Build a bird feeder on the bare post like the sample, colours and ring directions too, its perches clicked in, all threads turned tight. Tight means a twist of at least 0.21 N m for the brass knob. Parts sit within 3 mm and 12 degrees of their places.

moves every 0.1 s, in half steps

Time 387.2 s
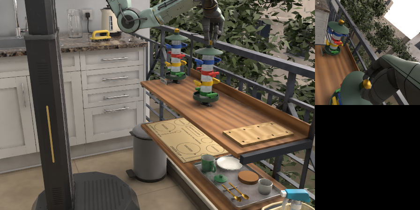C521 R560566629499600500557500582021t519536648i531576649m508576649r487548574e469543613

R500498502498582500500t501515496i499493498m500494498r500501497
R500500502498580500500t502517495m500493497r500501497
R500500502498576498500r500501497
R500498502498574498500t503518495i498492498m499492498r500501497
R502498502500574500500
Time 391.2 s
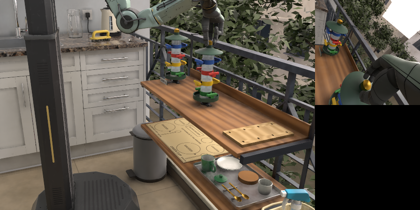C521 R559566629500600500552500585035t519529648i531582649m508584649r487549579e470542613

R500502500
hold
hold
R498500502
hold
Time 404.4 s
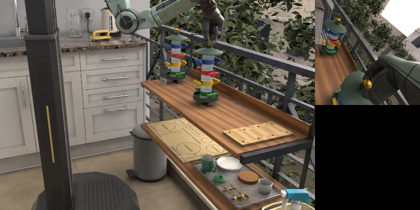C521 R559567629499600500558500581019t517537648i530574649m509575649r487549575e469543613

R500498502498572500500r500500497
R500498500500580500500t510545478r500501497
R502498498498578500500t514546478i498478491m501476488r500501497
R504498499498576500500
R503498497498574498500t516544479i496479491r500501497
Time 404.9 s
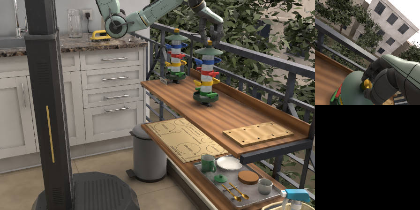C521 R559567629499600500598501522014t510539647i533570649m509575650r487550570e456548619

R500498498498574498500
R500498498498554500500t520544479m498475487r500501498
R501496496498526502500t523544479r500501499
hold
Rt523545478i495478490
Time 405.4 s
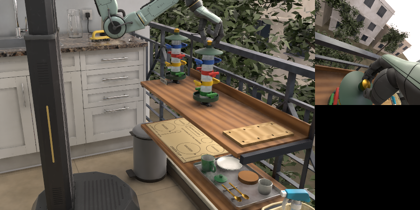C521 R560567628500600500600500490016t512538647i532573649m513573649r487551568e453549622

Rt521544480i495478491
Rt510522493i497489496m496489495
Rt499500500i499500500m501500500
R497498505t499500500m501501500
Rt500499500i500500499
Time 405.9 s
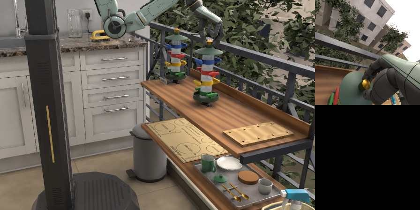C521 R560566628500600500600500490020t510536648i532575650m514575650r487551568e453549622

Ri500500499m500500499
Rt501499499i500501499m500500499
Rt502495499i500505500m500504499r500499501
Rt506492501i499510501m499508500r500498506
Rt507492501m497509500r500497508
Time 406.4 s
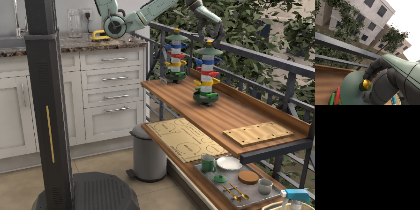C521 R559566629500600499600500490034t514529648i532582650m513582649r487550571e453549622

Rt506497502i499504501m495505501r500498508
Rt503500501i499500500m496501501r500499506
hold
Rt501501500m499499500
hold
Rt501501500i500499500m500499500r500500501
Rm500499500
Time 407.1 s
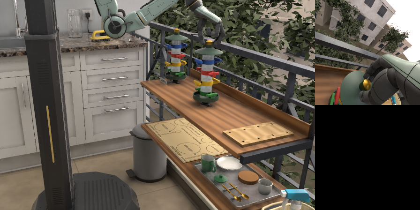C521 R559566629500600499600500490036t519529649i531583650m508584650r487548580e453549622

R500500500500498500500
R500500500500478500500
R500500500502450500500
R500500500502432500500
R500500498500426500500
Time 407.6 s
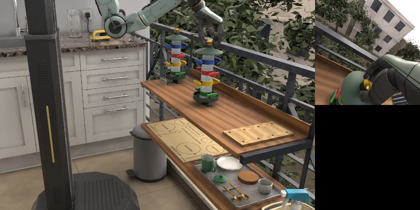C521 R559566629499600499595501530035t520529649i531583650m508584650r487548580e455548620

R500500498500426500500
R500500500502424500500
R502498500502420500500
R502498500502424500500
R500498500502454500500
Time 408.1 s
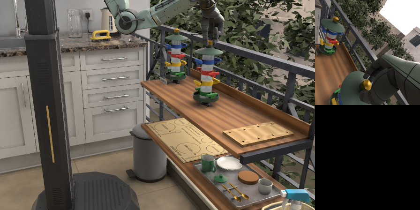C521 R560566629501600500554500584035t520529649i531583650m508584650r487548580e468543614

hold
hold
hold
hold
hold
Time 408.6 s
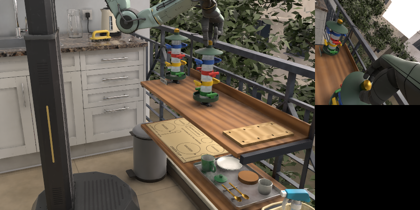C521 R559566629500600500552500585035t520529649i531583650m508584650r487548580e470542613

Rt500504500i500496500m500496500
Rt500505500i500495500m500495500
Rt500505500i500495500m500495500
Rt500505500i500495500m500495500
Rt500505500i500495500m500495500
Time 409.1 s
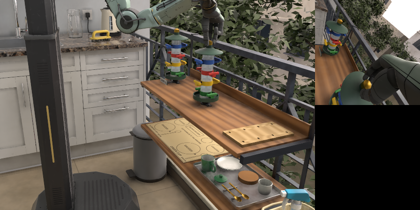C521 R559566629500600500552500585024t520534649i531577650m508577650r487548580e470542613

Rt500499500i500495500m500495500
Rt501511497i499495499m500495498r500500499
Rt503530489i498487495m499487494r500500497
Rt505546479i497479491m498480489r500500496
Rt506547477i497478491m498479489r500500496
R502500500500522500500t507547477i496478491m499478489r500500496
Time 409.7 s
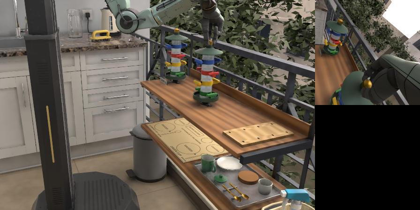C521 R559566629500600500554500584016t519538648i532573649m505574649r487548575e470542613

R502498502498558500500r500500497
R503498503498578500500i495478491r500500497
R504498501500580500500m501477489r500501497
R505498497500578500500
R505498495498578500500t518545478i495483493m502474488r500501497
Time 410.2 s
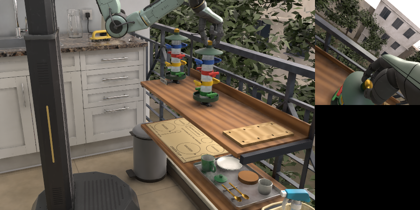C521 R559567630499600501595501531014t509539647i533568648m504576650r487549571e457548618

R505498495498578500500
R504498493498572498500t520545478i494483492m501474487r500501498
R501498494498544500500t522546477i494481491r500502498
R500498498498516500500
Rt525546477m492473486
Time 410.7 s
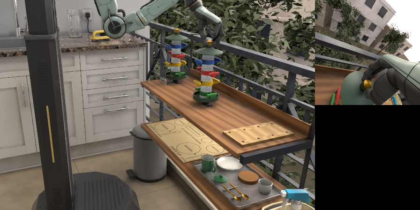C521 R560567629500600500600500491016t508539647i533570649m515577650r487551567e453549622

Rt526547476i494481491m492472485
Rt521537485i495485494m492476489
Rt508513497i498495498m499492497
R500498500t498500500i501498500m508505502
Rt498499499i500498499m506506501
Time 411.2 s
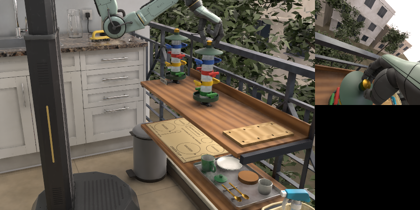C521 R560566629500600500600500491019t509537647i534574650m512576650r487551567e453549622

Ri499498499m503504501
Rt500499499i499499499m502502500
Rt500498500i500501499m502503500
Rt504493501i499506500m500506500r500499504
Rt509491502i499511500m497508499r500497507
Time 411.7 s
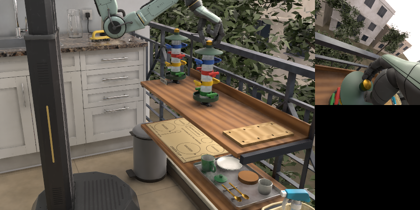C521 R559566629500600500600500491029t509532647i533577649m515583650r487551570e453549622

Rt509494502i497511501m496504500r500497508
Rt507498501i498505501m496500500r500499507
Ri499500500m496497500r500500505
Rt502501500i500498500
Rr500500502
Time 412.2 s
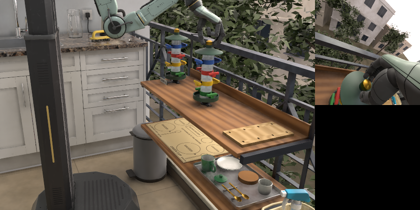C521 R559566629500600500600500491036t518529648i531584650m508584650r487548579e453549622

Rt501500500
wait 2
Rt501501500m500499500
R500500500500494500500t501507499i499497499m500496499r500500498
R500500500500468500500t501502500i499499500m500499500r499500500
R500500500500440502500t500499500m500501500r500500501
R500500498500428500500i500501501
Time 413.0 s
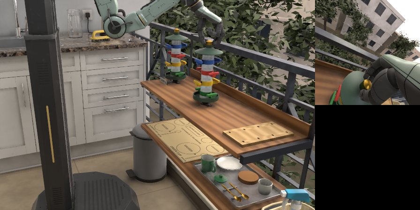C521 R559566629499600499599501515032t520531648i530582650m508582650r486548579e454549620

R502500498502426500500
R502498498502426500500
R500498500502422500500
R500500500500418500500
R500500498500434500500
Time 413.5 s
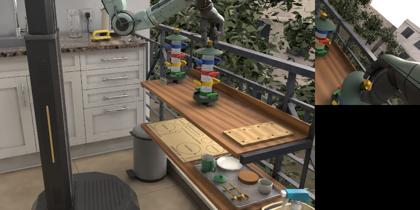C521 R559566629500600499563501577035t519529648i530583650m508583650r487548580e466544614

R500498500502468500500
R500498500
hold
hold
hold
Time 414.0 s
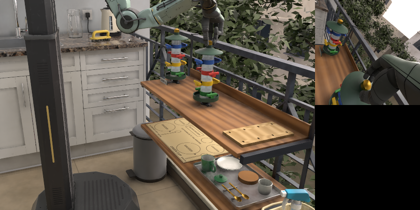C521 R559566629500600500552500586035t519529648i530583650m508583650r487548580e470542613

R500486500t500498500i500502499m500502500
R500470500t500495500i500506499m500505500
R498460498500502502500t500491500i500509500m500508500
R493460494500506502500t500489500i500510500m500510500
R486468489500512500500i500507500
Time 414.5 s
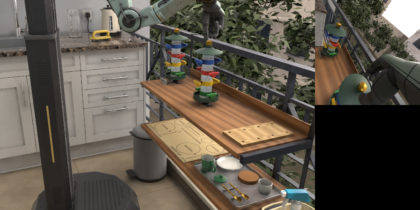C521 R559558628500600500554500584052t519521648i530592650m508592650r487548580e472541612

R479478483500516500500
R470488477500522500500
R463494472500528500500
R460502467500532500500
R460508467500534500500
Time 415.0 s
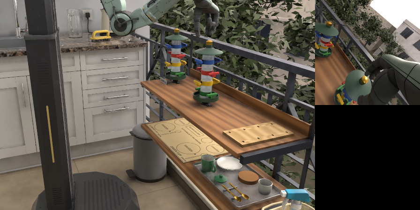C521 R551555621500600500572500570060t519517648i530595650m508595650r487548580e462546612

R460512467500534502500
R460516469500534502500
R460522469498534500500
R460524467498534500500
R462524469500532502500
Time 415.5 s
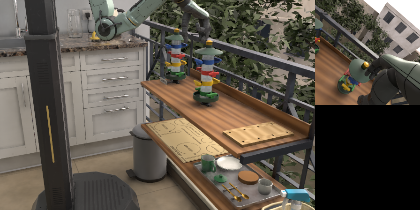C521 R539560612500600500591500542060t519517648i530595650m508595650r487548580e445551614

R464526470500530502500
R469524475498528500500
R476520480498524500500
R481514486500516500500
R488510489500510500500
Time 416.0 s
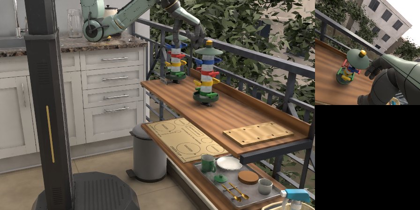C521 R531566606500600500598500519060t519517648i530595650m508595650r487548580e433553618

R495506495
R498502498
R500500500
hold
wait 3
R500498500
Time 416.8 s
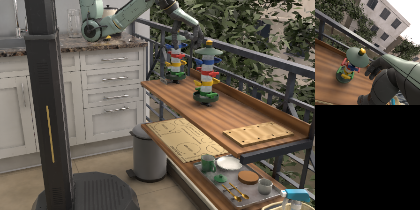C521 R531567605500600500598500517060t519517648i530595650m508595650r487548580e432553618

R500498500500502500500
hold
hold
hold
hold
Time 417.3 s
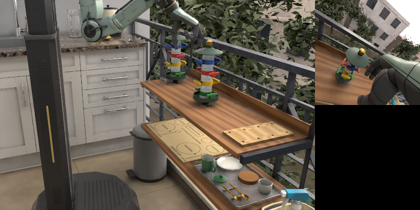C521 R531566605500600500599500516060t519517648i530595650m508595650r487548580e432553618

hold
hold
hold
hold
hold
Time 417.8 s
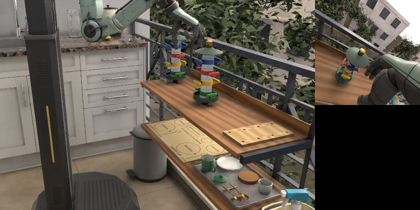C521 R531566605500600500599500516060t519517648i530595650m508595650r487548580e432553618

done
